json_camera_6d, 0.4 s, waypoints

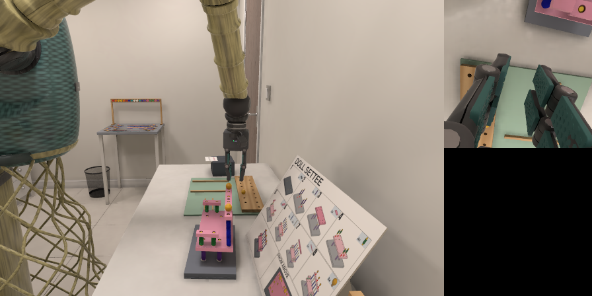R 45 85 961, -1 97 24, -99 -3 10, 28. Base. Camera 493, 0 -97 -25
{"arm": {"position": [0.045, 0.085, 0.961], "rotation": [-0.103, 0.242, -0.965, -0.995, -0.034, 0.098], "gripper": 0.028}, "base": [0.000, 0.000, 0.000]}

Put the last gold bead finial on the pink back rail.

{"arm": {"position": [0.080, 0.109, 1.120], "rotation": [-0.203, 0.243, -0.949, -0.979, -0.055, 0.196], "gripper": 0.028}, "base": [0.000, 0.000, 0.000]}
